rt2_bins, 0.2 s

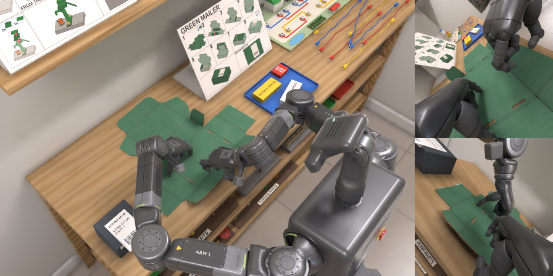R 424 38 856, 8 3 -100, 95 30 8, 27, tips 16 18 106, 16 76 108, 6 44 74, -10 40 66, -22 39 59. L 556 77 834, 2 -2 -100, -5 100 -2, 68, tips 15 11 123, 15 -99 125, 6 -44 74, -10 -40 66, -22 -39 59. Base. Camera -11 593 2018, 39 -45 -81, -74 -67 2

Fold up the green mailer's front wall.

0 136 125 134 128 126 113 223 129 127 129 128 126 127 128 128 128 128 128 128 128 128 128 128 128 128 128 128 128 115 128 128 128 128 128 128 128 128 128 128 128 128 128 128 128 128 128 128
